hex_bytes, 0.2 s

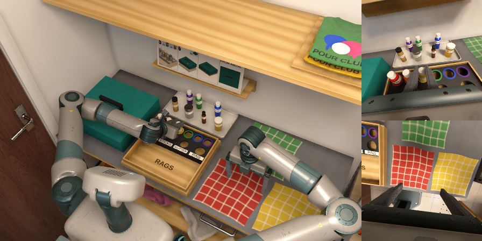R 161 1209 700, 0 100 0, 86 0 -51, 128. L -99 1311 1079, 40 61 68, 86 0 -51, 22. Base. Camera 1404, -5 77 64, 100 7 0

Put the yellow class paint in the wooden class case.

8008008008008008000008027FA8047FA7F87F8D9B800800800
